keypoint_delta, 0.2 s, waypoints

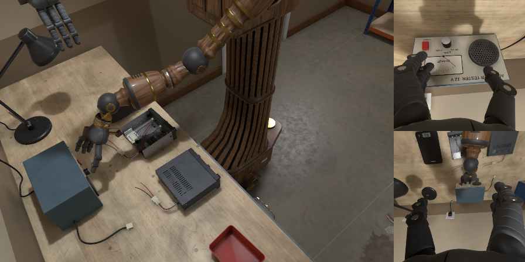R -428 420 754, 0 100 0, 60 0 -80, 126, tips 0 -75 145, 23 74 147, 0 74 147, -23 74 147. L -473 862 622, -48 76 -45, 56 -13 -82, 100, tips 0 59 146, 23 -68 146, 0 -59 147, -23 -68 146. Camera 1147, -6 76 65, 100 8 0

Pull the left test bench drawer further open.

R500500500 L546501479533513489489508522t500517499i500497501m500489500r500497501
